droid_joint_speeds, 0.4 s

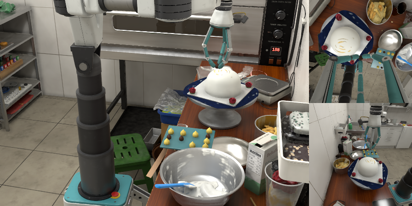R joints 95 30 -94 90 -86 93 -9, 516 -64 1069, -3 -7 -100, -36 -93 7, 12, tips 0 -12 199, 11 7 199, -12 7 199. Torso joints 451. Base. Camera 475 -1476 1628, -12 88 -46, 99 13 -1

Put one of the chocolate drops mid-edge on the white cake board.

[-0.03, -0.73, -0.01, -0.86, 0.01, 0.10, -0.13, 1.00, 0.000, 0.000, 0.000, 0.000, 0.000, 0.000, 0.000, 0.000, 0.000, 0.000, 0.000, 0.000, 0.000]
